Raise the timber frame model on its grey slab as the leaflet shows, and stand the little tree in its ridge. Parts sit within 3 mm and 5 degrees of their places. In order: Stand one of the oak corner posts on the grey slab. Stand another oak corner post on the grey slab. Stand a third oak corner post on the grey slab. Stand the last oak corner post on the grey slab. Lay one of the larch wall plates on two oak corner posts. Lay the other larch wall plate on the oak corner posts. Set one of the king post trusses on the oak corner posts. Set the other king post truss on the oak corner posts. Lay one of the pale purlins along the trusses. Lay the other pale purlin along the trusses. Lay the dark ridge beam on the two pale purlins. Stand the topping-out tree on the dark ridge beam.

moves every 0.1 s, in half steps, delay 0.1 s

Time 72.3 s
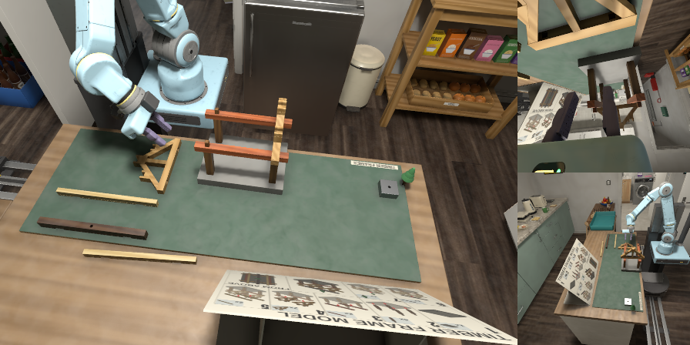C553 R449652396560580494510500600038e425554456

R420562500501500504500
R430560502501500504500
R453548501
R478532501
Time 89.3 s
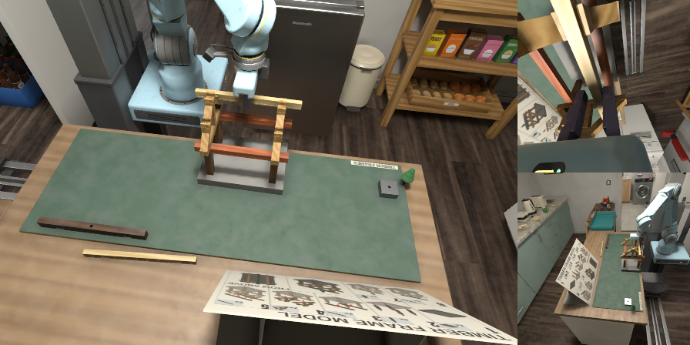C553 R499631406500600500511500599024e447551462

R499472502
R499468489
R496472473
R491488446
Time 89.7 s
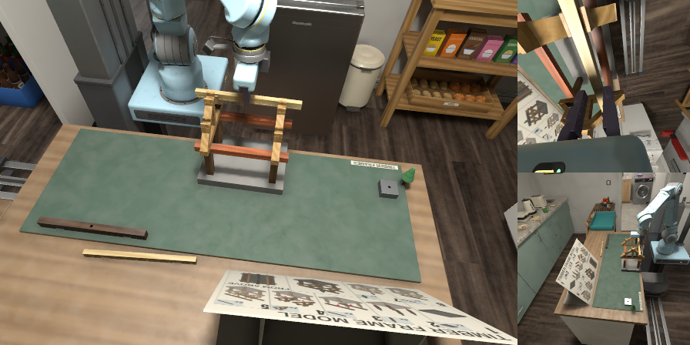C553 R499626405500600499511501599024e447551463

R484502423
R476512409500498500500
R470520408
R464526408500498500500e485530425
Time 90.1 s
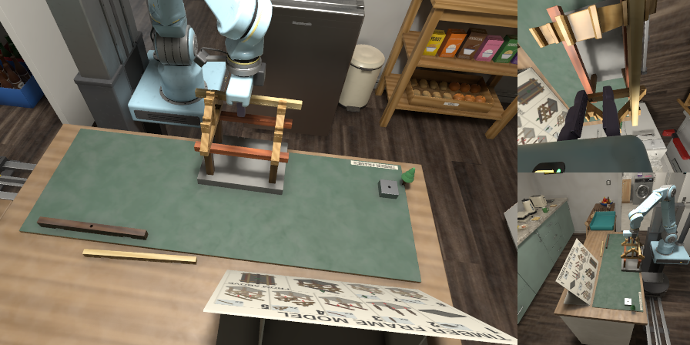C553 R495625388500600500510501600024e447556448

R461532409e483534427
R455536415500498500500
R454538419
R448540421498498499500
